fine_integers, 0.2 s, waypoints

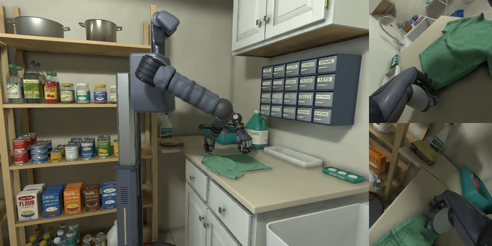R 319 208 936, 0 0 -100, -37 93 0, 24, tips 15 27 124, 21 66 126, 4 67 125, -13 67 121, -28 70 109. L 528 234 936, 0 0 -100, -40 92 0, 24, tips 15 -27 124, 21 -66 126, 4 -66 125, -12 -67 122, -28 -70 109. Base. Camera 288 -1078 1286, -9 99 -13, 100 10 1
31939,20756,93594,-5890,30808,13,2389,1516,2744,12404,2074,6607,12557,407,6659,12485,-1252,6742,12143,-2763,6961,10946,52797,23432,93632,-6384,30714,13,2424,1508,-2700,12429,2100,-6627,12570,412,-6622,12498,-1226,-6718,12175,-2761,-6970,10884,0,0,0

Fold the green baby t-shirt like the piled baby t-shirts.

31953,20774,93278,-5882,30815,9,2434,1527,2698,12395,2126,6645,12595,409,6626,12496,-1254,6735,12146,-2761,6944,10944,52813,23450,93313,-6384,30715,10,2418,1520,-2666,12436,2101,-6619,12571,407,-6689,12503,-1229,-6711,12178,-2762,-6953,10883,-4,0,-1
